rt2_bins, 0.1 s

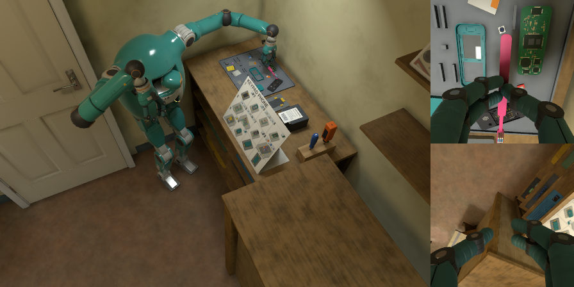R 391 -256 1237, 26 2 -96, -23 97 -4, 22, tips 0 -20 145, 12 19 146, -12 19 147. L 323 632 906, 1 -3 -100, 39 92 -2, 0, tips 0 7 145, 12 -7 146, -12 -6 147. Base. Camera 1195 -707 2275, -42 40 -82, 73 69 -3

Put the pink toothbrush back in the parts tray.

0 128 128 128 128 128 128 210 128 128 128 128 128 128 128 128 128 116 145 129 129 128 128 255 128 128 128 128 128 128 128 128 128 128 128 128
